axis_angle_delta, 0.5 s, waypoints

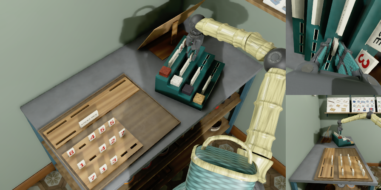R 837 -569 126, 0 -1 -100, 87 50 -1, 21. Base. Camera -47 294 1337, 52 -31 -80, -52 -85 0

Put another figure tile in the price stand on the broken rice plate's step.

position: 0.0 0.0 1.4; rotation: -0.98 -0.07 -0.17 0.1; gripper: 2.2
base: 0.0 0.0 0.0
